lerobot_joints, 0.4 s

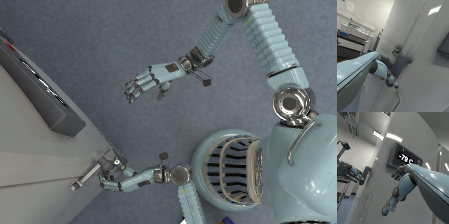R joints 59 84 -118 107 85 67 10, 457 -250 1063, 48 59 -65, 71 17 68, 108, tips 16 23 126, 25 155 127, 7 155 127, -11 156 122, -28 156 103. L joints 37 25 -61 104 -33 -76 149, 574 -17 1053, 62 -67 -42, -76 -65 -9, 36, tips 14 -61 128, 24 -114 127, 7 -113 127, -11 -112 123, -28 -111 106. Torso joints 522. Camera 382 -19 2281, 0 -15 -99, -100 -1 0
{"right_j1.pos": 58.8, "right_j2.pos": 83.7, "right_j3.pos": -118.2, "right_j4.pos": 107.4, "right_j5.pos": 84.6, "right_j6.pos": 67.2, "right_j7.pos": 10.3, "right_grip.pos": 100, "right_thumb_x.pos": 16.1, "right_thumb_y.pos": 22.8, "right_thumb_z.pos": 126.3, "right_index_x.pos": 25.2, "right_index_y.pos": 155.4, "right_index_z.pos": 127.5, "right_middle_x.pos": 6.5, "right_middle_y.pos": 155.2, "right_middle_z.pos": 127.3, "right_ring_x.pos": -11.4, "right_ring_y.pos": 155.9, "right_ring_z.pos": 122.4, "right_little_x.pos": -28.0, "right_little_y.pos": 155.9, "right_little_z.pos": 103.0, "left_j1.pos": 36.5, "left_j2.pos": 24.8, "left_j3.pos": -61.5, "left_j4.pos": 104.0, "left_j5.pos": -33.4, "left_j6.pos": -76.2, "left_j7.pos": 148.7, "left_grip.pos": 33, "left_thumb_x.pos": 14.2, "left_thumb_y.pos": -61.1, "left_thumb_z.pos": 127.6, "left_index_x.pos": 24.0, "left_index_y.pos": -114.1, "left_index_z.pos": 127.5, "left_middle_x.pos": 6.6, "left_middle_y.pos": -112.9, "left_middle_z.pos": 127.3, "left_ring_x.pos": -10.9, "left_ring_y.pos": -111.6, "left_ring_z.pos": 122.6, "left_little_x.pos": -27.8, "left_little_y.pos": -111.2, "left_little_z.pos": 105.9, "t1.pos": 521.6}

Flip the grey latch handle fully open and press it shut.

{"right_j1.pos": 58.8, "right_j2.pos": 83.7, "right_j3.pos": -118.2, "right_j4.pos": 107.2, "right_j5.pos": 84.6, "right_j6.pos": 67.2, "right_j7.pos": 10.5, "right_grip.pos": 100, "right_thumb_x.pos": 16.1, "right_thumb_y.pos": 22.8, "right_thumb_z.pos": 126.3, "right_index_x.pos": 25.2, "right_index_y.pos": 155.5, "right_index_z.pos": 127.5, "right_middle_x.pos": 6.6, "right_middle_y.pos": 155.1, "right_middle_z.pos": 127.3, "right_ring_x.pos": -11.4, "right_ring_y.pos": 155.8, "right_ring_z.pos": 122.5, "right_little_x.pos": -28.0, "right_little_y.pos": 155.9, "right_little_z.pos": 103.0, "left_j1.pos": 36.3, "left_j2.pos": 24.9, "left_j3.pos": -60.1, "left_j4.pos": 104.5, "left_j5.pos": -30.3, "left_j6.pos": -75.9, "left_j7.pos": 148.1, "left_grip.pos": 38, "left_thumb_x.pos": 14.0, "left_thumb_y.pos": -57.2, "left_thumb_z.pos": 127.8, "left_index_x.pos": 24.1, "left_index_y.pos": -118.1, "left_index_z.pos": 127.6, "left_middle_x.pos": 6.6, "left_middle_y.pos": -116.0, "left_middle_z.pos": 127.5, "left_ring_x.pos": -10.9, "left_ring_y.pos": -115.4, "left_ring_z.pos": 122.6, "left_little_x.pos": -27.8, "left_little_y.pos": -115.2, "left_little_z.pos": 105.9, "t1.pos": 521.7}
